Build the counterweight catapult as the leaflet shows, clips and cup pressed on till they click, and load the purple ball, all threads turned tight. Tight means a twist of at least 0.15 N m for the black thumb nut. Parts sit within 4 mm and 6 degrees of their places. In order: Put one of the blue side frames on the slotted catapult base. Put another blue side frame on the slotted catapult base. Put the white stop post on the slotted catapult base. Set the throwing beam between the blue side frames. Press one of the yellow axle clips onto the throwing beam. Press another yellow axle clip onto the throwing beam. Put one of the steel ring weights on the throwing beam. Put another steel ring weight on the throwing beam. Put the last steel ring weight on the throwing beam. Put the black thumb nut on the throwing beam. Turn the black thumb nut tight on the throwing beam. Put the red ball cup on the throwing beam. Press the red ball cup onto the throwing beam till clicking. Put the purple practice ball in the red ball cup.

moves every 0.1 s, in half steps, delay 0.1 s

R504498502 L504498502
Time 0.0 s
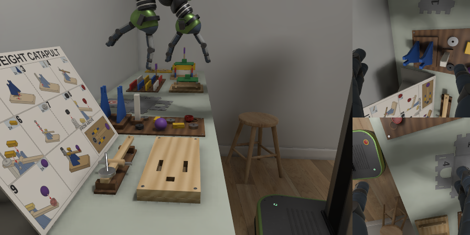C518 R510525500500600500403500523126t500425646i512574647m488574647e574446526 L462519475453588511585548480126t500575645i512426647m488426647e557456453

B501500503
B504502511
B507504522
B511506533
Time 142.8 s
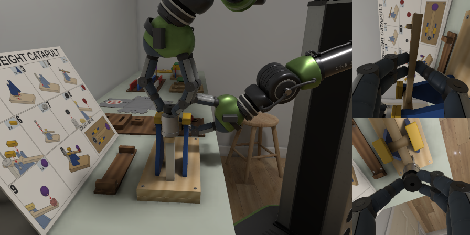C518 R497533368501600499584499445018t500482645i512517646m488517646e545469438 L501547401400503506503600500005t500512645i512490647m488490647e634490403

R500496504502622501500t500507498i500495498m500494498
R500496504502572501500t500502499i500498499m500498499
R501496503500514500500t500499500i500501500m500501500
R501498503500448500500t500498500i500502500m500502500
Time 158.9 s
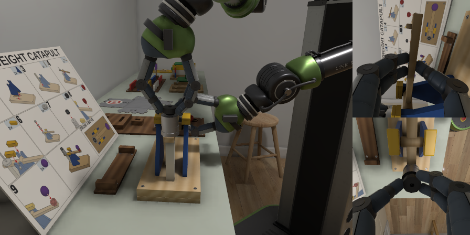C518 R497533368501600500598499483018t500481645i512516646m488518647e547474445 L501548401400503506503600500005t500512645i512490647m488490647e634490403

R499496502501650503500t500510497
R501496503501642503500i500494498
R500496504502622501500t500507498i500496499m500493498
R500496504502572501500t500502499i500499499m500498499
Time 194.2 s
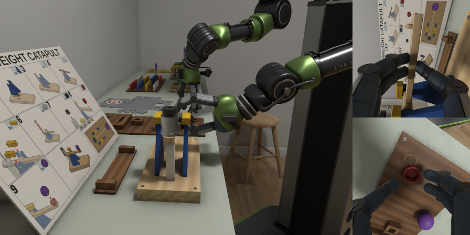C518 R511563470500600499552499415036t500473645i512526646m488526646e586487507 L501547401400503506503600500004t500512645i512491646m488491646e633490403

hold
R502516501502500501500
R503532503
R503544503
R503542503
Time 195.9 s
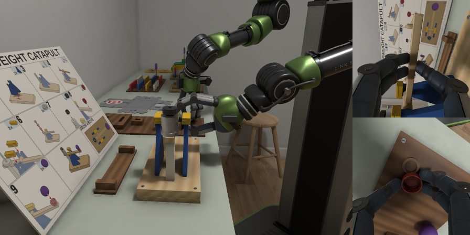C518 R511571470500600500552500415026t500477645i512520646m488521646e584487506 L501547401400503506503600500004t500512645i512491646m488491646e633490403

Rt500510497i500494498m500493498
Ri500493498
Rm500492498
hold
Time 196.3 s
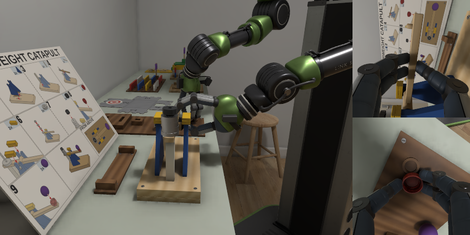C518 R511571470500600500552500415023t500480645i512520646m488520646e584487506 L501547401400503506503600500004t500512645i512491646m488491646e633490403

Ri500493498
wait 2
R502478501
R501452498
R500418494500498500500
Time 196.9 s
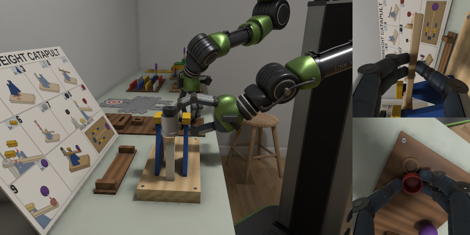C518 R511568470500600500552500415023t500480645i512519646m488520646e585487506 L501547401400503506503600500004t500512645i512491646m488491646e633490403

R499394487500492500500
R493394469500478500500
R487408453500464500500
R482428438501454498500
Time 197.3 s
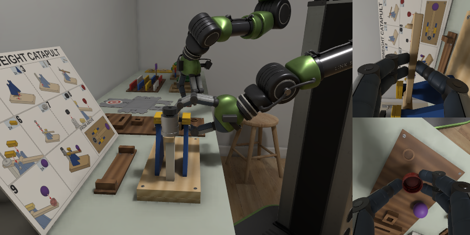C518 R510553466500600500559500420023t500480645i512519646m488520646e586486508 L501547401400503506503600500004t500512645i512491646m488491646e633490403

R478444432501448498500
R478452428500448500500
R478456428500448500500
R480456429500448500500
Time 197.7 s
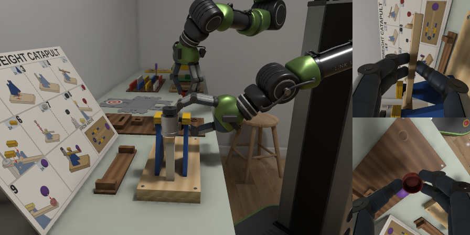C518 R506544455500600500579500439023t500480645i512519646m488520646e581488506 L501547401400503506503600500004t500512645i512491646m488491646e633490403

R479456431500446500500
R479456431498446499500
R479458431498448499500
R481462427498448499500
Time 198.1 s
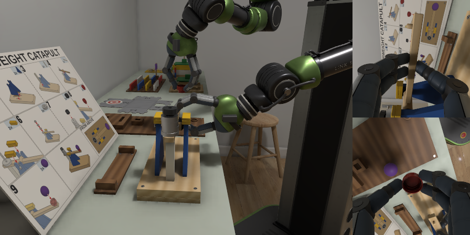C518 R503538444501600501593500464023t500480645i512519646m488520646e576489502 L501547401400503506503600500004t500512645i512491646m488491646e633490403

R483466426498448499500
R487474423498448499500
R490482420499448502500
R494490417499448502500
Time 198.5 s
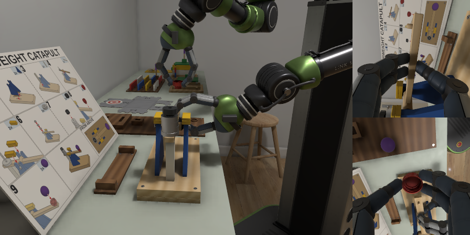C518 R500533432501600500600499492023t500480645i512519646m488520646e571489497 L501547401400503506503600500004t500512645i512491646m488491646e633490403

R495498413499448502500
R497506419498452499500
R498512428498456499500
R500522448498468499500
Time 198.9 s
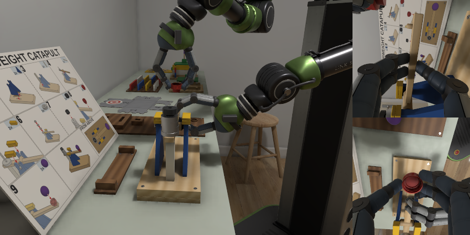C518 R500534419501600501598499519023t500480645i512519646m488520646e567490492 L501547401400503506503600500004t500512645i512491646m488491646e633490403

R501530468
R502526486
hold
hold
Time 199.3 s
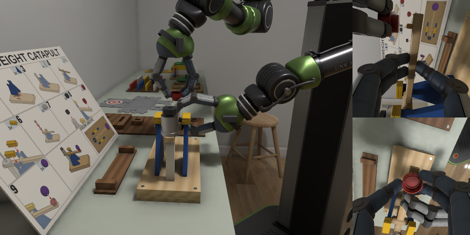C518 R500538415501600500596499527023t500480645i512519646m488520646e566490490 L501547401400503506503600500004t500512645i512491646m488491646e633490403

hold
hold
R502500501500498500500
R504500502
hold
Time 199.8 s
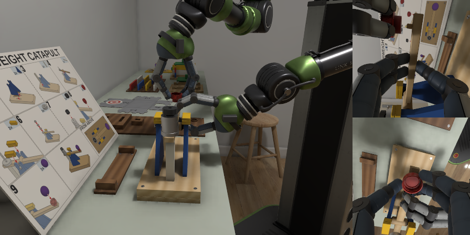C518 R500538415501600500596499528023t500480645i512519646m488520646e566490490 L501547401400503506503600500004t500512645i512491646m488491646e633490403

R506502500
R504504500
R504508502
R502512501 Lt500479489m500517492
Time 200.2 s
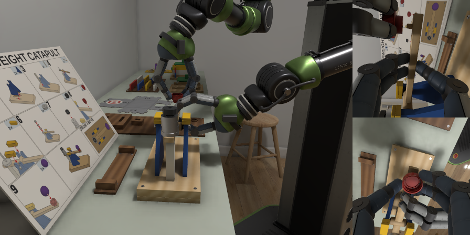C518 R500539415501600500596499528023t500480645i512519646m488520646e566490490 L501547401400503506503600500004t500512645i512491646m488491646e633490403

R502514501
R502514501
hold
hold
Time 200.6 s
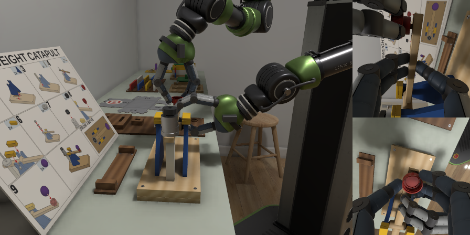C518 R500541415501600500596499528023t500480645i512519646m488520646e566490491 L501547401400503506503600500004t500512645i512491646m488491646e633490403

hold
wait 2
Rt500504499i500496499m500496499
Rt500501500i500499500m500499500
Rt500499500i500501500m500501500
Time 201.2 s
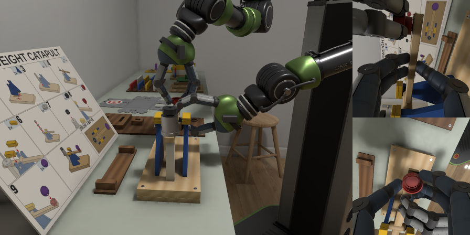C518 R500541415501600500596499528024t500479645i512520646m488520646e566490491 L501548401400503506503600500004t500512645i512491646m488491646e633490403

Rt500498500i500503500m500503500
Rt500497500i500504500m500504500
Rt500497500
Ri500503500m500503500
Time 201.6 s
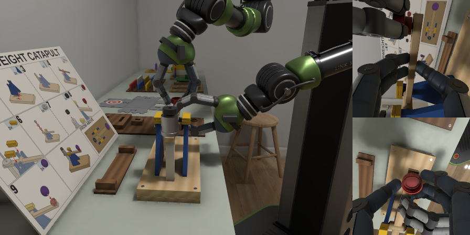C518 R500541415501600500596499528032t500475645i512524647m488524647e566490491 L501547401400503506503600500004t500512645i512491646m488491646e633490403

Rt500498500i500502500
Ri500502500
hold
Rt500499500
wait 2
R501480503 Lt500488495i500511495m500510496
R499458508500502500500t500495500i500504500m500505500 Lt500499500i500501500m500501500
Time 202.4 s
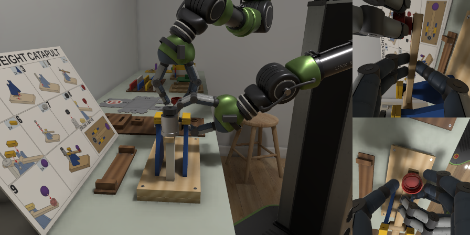C518 R500541415501600500596499528035t500473645i512526647m488526647e566490491 L501547401400503506503600500004t500512645i512491646m488491646e633490403

R498440532500506500500t500494500i500506500m500506500 Lt500501500i500499500m500499500
R494436560500512500500i500505500 Lt500502500i500498500m500498500
R488456595500518500500 Lt500503499i500497499m500497499
R482484620500522500500 Lt500507500i500491500m500492500
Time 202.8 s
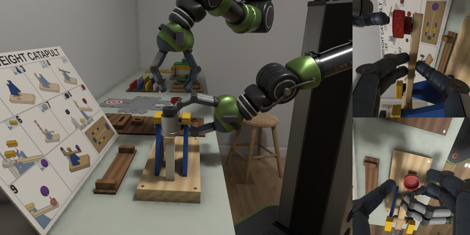C518 R499532422501600500597499523046t500468645i512531647m488531647e568490494 L501548401400503506503600500010t500515645i512488647m488488647e633490403

R473522625500528500500 Lt500516500i500483500m500484500
R466554618502532501500 Li500483500m500483500
R458584600502534501500 L501492507t500510500i500489500m500488500
R454602583501532503500 L502486516
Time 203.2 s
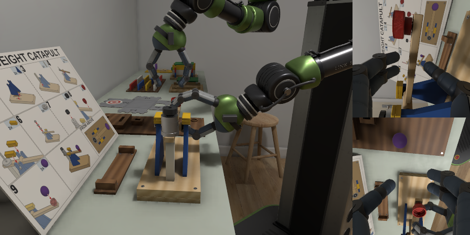C518 R494538441501600500600499507047t500467645i512531647m488531647e575489499 L501547401400503506503600500041t500530645i512471647m488471647e633490403

R461606562501528503500 L504486532m500498500
R471602544501520503500 L506490544
R485582526501512503500 L509494551
R492562514 L508496553
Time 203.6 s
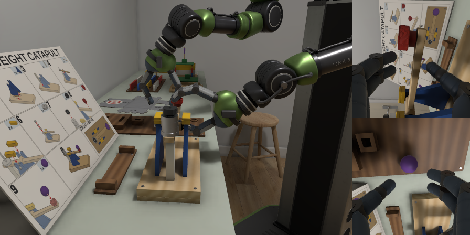C518 R488554449501600500600499494047t500467645i512531647m488531647e575489498 L501546407400504506504600500044t500531645i512470647m488470647e635490403

R498536506 L508498549497502501500
L506500544
L505500530
hold
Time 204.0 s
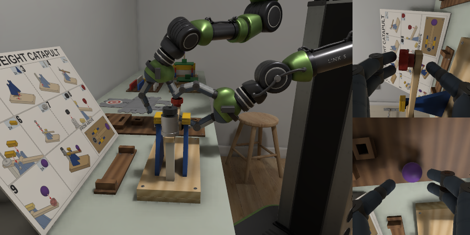C518 R487559450500600500600500493047t500467645i512531647m488531647e575489498 L502546414400503506503600499044t500531645i512470647m488470647e635490403

hold
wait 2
Lt500496500i500504500m500504500
Li500505500m500505500
Lt500496500i500505500m500505500
